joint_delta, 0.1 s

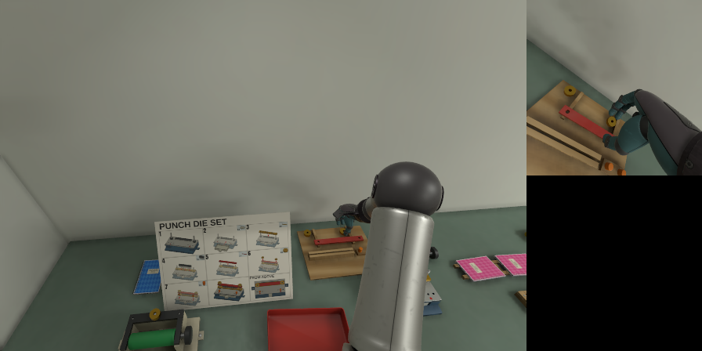R joints 25 53 -4 85 -114 -21 94, 631 -221 109, 0 0 -100, 100 2 0, 36, tips 15 21 124, 24 72 125, 6 72 125, -10 40 66, -22 39 59. Torso joints 766. Base. Camera 30 144 845, 79 -8 -61, -10 -100 0

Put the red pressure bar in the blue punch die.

R528540545490537538435500t500500500i500500500m500500500r500500500l500500500 B500500500
